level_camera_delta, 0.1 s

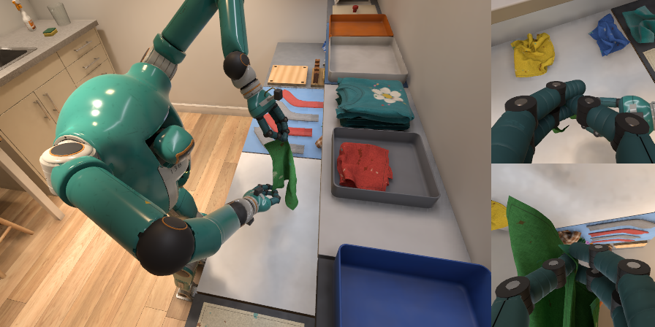R 39 739 586, 49 50 71, -82 0 57, 0, tips 0 -4 146, 12 5 146, -12 2 147. L 68 519 610, 49 78 -38, -60 0 -80, 0, tips 0 0 143, 12 3 145, -12 -2 146. Base. Camera 877, -5 71 70, 100 7 0

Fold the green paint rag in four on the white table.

Rt500530479i500477487m500476486 L500500500t500477485i500519488m500522488 B500500500
